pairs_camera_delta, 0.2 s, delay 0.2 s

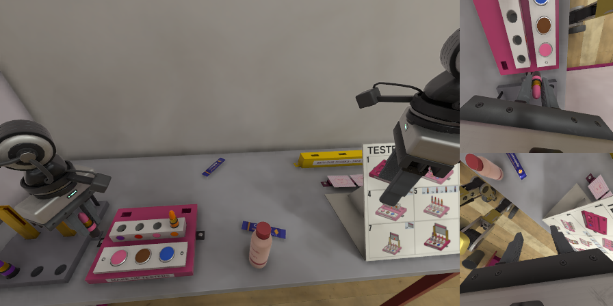R 275 55 327, 0 80 60, 52 -51 68, 56. L -304 154 406, 0 80 60, -28 58 -77, 19. Base. Camera 493, 0 -80 -60

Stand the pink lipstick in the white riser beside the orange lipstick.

R: position x=+0 y=+0 z=+0 rotation rx=+0.1 ry=+0.0 rz=+0.0 | L: position x=+86 y=-26 z=+22 rotation rx=+0.1 ry=+0.2 rz=-0.2 grip=-3
